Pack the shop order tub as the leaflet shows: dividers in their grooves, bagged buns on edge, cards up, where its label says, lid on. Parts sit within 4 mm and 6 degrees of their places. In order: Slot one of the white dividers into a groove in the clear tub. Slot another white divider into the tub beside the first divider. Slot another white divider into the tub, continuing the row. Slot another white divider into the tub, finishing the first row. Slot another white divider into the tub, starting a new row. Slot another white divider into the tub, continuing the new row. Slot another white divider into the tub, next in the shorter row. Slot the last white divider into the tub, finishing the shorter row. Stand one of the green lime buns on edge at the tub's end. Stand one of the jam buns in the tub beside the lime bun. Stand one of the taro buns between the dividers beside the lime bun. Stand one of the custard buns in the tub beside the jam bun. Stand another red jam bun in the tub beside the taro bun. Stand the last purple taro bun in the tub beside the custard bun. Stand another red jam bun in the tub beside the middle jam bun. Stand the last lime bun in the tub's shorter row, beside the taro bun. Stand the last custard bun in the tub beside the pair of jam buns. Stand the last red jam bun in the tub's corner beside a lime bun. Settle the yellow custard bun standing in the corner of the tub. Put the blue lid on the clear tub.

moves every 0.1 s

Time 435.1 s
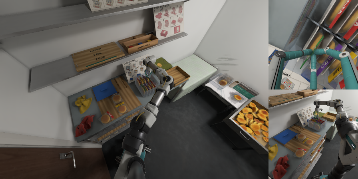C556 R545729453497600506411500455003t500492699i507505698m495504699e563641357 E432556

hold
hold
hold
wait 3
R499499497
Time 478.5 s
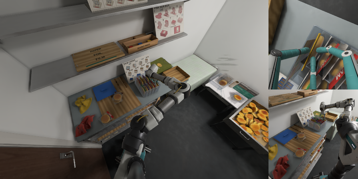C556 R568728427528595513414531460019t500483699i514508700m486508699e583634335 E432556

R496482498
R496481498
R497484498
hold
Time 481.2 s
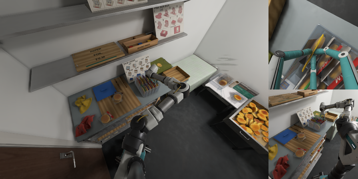C556 R568730428528595513417531453004t500491699i506504699m493505699e583635336 E432556

hold
hold
hold
R499497499
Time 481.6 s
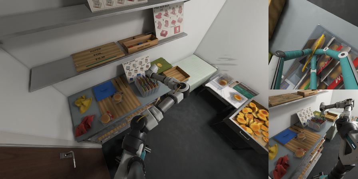C556 R568730428528595513417531453003t500491699i506504699m493505699e583635336 E432556

R499495499
R499492499501501500500
R500490499501502500500
R500489498502504501500
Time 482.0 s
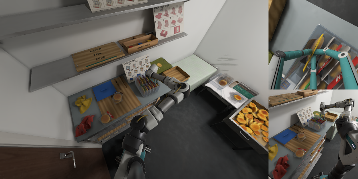C556 R568729428528595513417531454003t500491699i506504699m493505699e583634335 E432556

R500490498502506501500
R499493498502507501500
R499495498502506501500
R499497498501505501500
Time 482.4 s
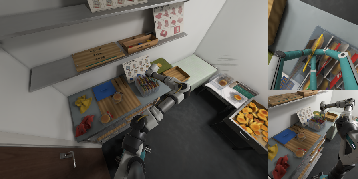C556 R568726428528595514413531461003t500491699i506504699m493505699e584634334 E432556

hold
R499498499500501500500
hold
hold
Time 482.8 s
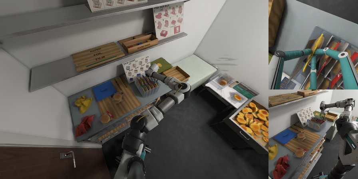C556 R568726428528595513412531463003t500491699i506504699m493505699e584634334 E432556

hold
hold
hold
R499501497501501500500
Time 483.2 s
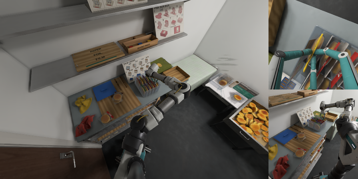C556 R568726428528595513412531463003t500491699i505504699m493505699e584634334 E432556

R500503495501502500500
R500505495
R499505496
R498505498
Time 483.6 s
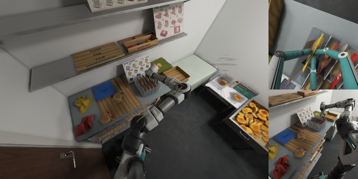C556 R568728426528595514412531465003t500491699i505504699m493504699e584634334 E432556

R498504498
R498502498
R498501498
hold
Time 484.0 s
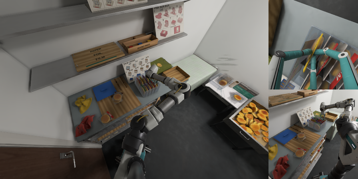C556 R568730426528595514412531465003t500491699i505504699m493504699e584634334 E432556

hold
hold
hold
hold
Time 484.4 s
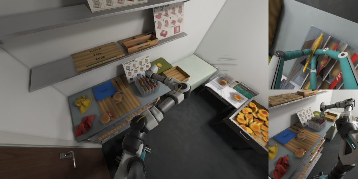C556 R568730426528595514412531465003t500491699i505504699m493504699e584634334 E432556

Rt500499500i501499500m499500500
Rt500495500i506502500m495502500
Rt500493501i509504501m493503501
Rm494503501
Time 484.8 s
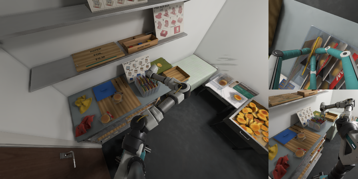C556 R568730426528595514412531465015t500485700i512507699m488507699e584634334 E432556

hold
Rt500499500
hold
hold
